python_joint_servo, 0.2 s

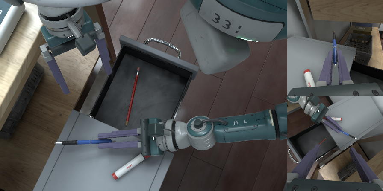R joints -36 90 40 143 -95 67 1, 280 -218 310, 35 27 -90, 78 -62 12, 80. L joints 35 8 -76 68 -81 3 -61, 375 -155 156, 43 -85 -31, -89 -46 1, 11. Torso joints 400. Camera 388 -40 965, -18 -9 -98, -40 91 -1
right.servo_j([-0.628, 1.564, 0.692, 2.494, -1.653, 1.172, 0.015])
right.gripper.move(0.080)
left.servo_j([0.610, 0.147, -1.328, 1.182, -1.422, 0.051, -1.062])
left.gripper.move(0.011)
torso.move(0.400)

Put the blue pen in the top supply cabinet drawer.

right.servo_j([-0.627, 1.565, 0.693, 2.495, -1.653, 1.173, 0.017])
left.servo_j([0.801, 0.238, -1.726, 1.392, -0.989, -0.273, -1.174])
left.gripper.move(0.000)
